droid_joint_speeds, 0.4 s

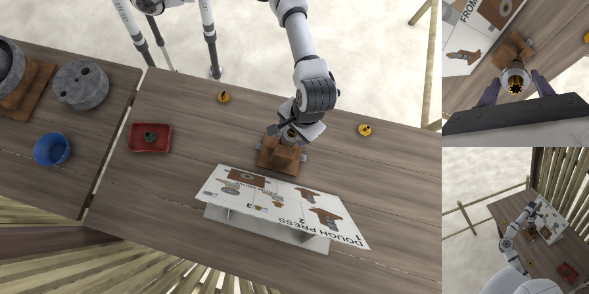R joints -76 106 91 75 74 93 -124, 716 364 206, 0 -1 -100, -83 -56 0, 65. Torso joints 601. Base. Camera 939 178 901, -29 -3 -96, 11 99 -6

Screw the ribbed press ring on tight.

[0.00, 0.00, 0.00, -0.01, -0.01, 0.00, -0.06, 0.77, 0.000, 0.000, 0.000, 0.000]
